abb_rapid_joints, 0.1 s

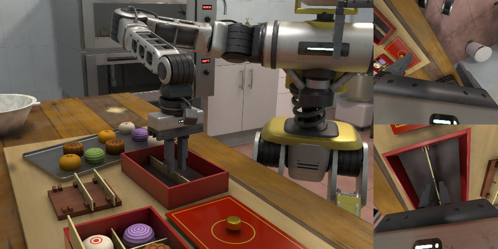R joints 112 64 -121 115 -86 76 -2, 390 -289 56, 0 0 -100, 76 -64 0, 18. L joints 125 23 -92 89 122 -102 69, 398 68 312, 0 0 -100, 0 100 0, 110. Torso joints 335. Base. Camera 1115 -53 386, -92 -27 -30, -28 96 1
T_ROB_R: MoveAbsJ [112.1,64.3,-121.2,115.4,-86.2,76.1,-1.8], vmax, fine, tool0;
T_ROB_R: g_MoveTo 17.6;
T_ROB_L: MoveAbsJ [125.2,23.4,-92.0,89.0,122.5,-102.1,68.6], vmax, fine, tool0;
T_ROB_L: g_MoveTo 110.0;
Set_torso [334.8];
Set_base [0.0,0.0,0.0];

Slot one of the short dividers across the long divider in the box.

T_ROB_R: MoveAbsJ [115.5,64.9,-118.3,112.6,-82.2,81.5,-5.2], vmax, fine, tool0;
Set_base [-0.1,0.1,0.0];
